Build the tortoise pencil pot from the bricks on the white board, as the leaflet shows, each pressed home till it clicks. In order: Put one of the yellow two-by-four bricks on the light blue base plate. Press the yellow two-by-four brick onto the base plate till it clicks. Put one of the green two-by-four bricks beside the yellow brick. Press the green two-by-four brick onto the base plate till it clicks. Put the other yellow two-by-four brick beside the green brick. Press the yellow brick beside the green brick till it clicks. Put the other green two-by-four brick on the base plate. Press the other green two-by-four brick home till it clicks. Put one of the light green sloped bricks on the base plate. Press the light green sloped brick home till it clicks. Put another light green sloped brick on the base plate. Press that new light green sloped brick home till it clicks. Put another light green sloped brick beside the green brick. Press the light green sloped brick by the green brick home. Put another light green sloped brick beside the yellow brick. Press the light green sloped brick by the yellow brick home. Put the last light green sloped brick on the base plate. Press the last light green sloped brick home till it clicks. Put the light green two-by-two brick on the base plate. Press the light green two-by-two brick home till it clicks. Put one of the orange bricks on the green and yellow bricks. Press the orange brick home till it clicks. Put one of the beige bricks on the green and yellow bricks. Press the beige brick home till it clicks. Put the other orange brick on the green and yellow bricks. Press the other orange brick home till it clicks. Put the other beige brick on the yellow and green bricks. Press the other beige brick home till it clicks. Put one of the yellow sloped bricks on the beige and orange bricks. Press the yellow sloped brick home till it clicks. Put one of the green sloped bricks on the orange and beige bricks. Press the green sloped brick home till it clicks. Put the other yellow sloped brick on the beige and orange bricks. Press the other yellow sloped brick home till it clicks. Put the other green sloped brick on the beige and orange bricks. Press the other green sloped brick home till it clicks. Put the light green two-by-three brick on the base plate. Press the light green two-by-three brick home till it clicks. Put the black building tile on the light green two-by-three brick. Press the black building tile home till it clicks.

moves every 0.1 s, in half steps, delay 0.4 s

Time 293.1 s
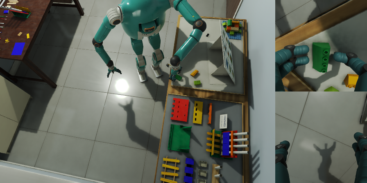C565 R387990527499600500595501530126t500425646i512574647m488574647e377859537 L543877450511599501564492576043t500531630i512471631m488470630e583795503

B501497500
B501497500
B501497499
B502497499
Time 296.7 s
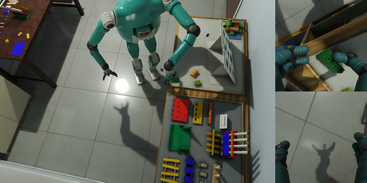C565 R376990518499600500596501529126t500425646i512574647m488574647e366859529 L531877441511599501565492576043t500531630i512471631m488470630e571795494

B503492499
B503491500
B504491500
B504491499
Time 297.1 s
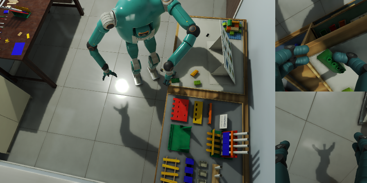C565 R375990517499600500596501529126t500425646i512574647m488574647e365859528 L530877440511599501565492576043t500531630i512471631m488470630e570795493

B503491499
B503492500
B502494500
B502496500
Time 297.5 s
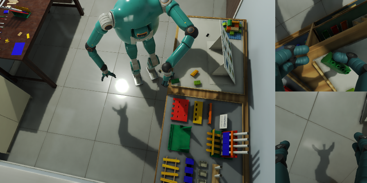C565 R372990515499600500596501529126t500425646i512574647m488574647e361859526 L526877438511599501565492576043t500531630i512471631m488470630e567795491

hold
hold
hold
hold
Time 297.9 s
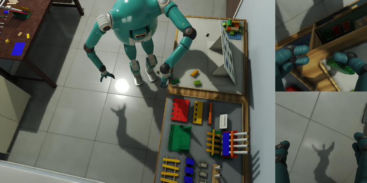C565 R369991513499600500596501529126t500425646i512574647m488574647e359859524 L523877435511599501565492576043t500531630i512471631m488470630e564795488

hold
hold
B500500501
B500499502
